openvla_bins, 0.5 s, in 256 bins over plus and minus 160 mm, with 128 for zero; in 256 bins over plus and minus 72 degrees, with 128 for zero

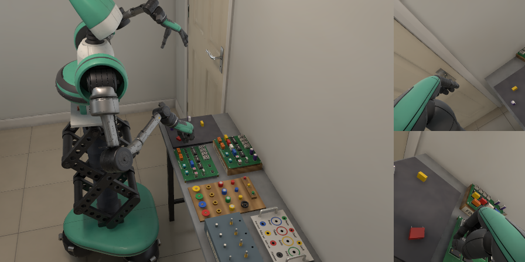R -52 46 1757, 4 80 60, 96 -19 19, 0, tips 15 41 124, 17 52 125, 7 44 72, -10 40 64, -21 39 58. L -112 -425 1816, -3 81 59, -96 14 -23, 96, tips 15 12 123, 21 -106 124, 4 -106 125, -13 -107 122, -28 -104 102. Base. Camera 1119, 2 -81 -59

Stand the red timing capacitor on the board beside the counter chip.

122 118 133 115 100 100 45 127 110 129 126 148 130 128 128 129 128 128 129 128 128 129 128 128 128 128 128 128 255 128 128 128 128 128 128 128 128 128 128 128 128 128 128 128 128 128 128
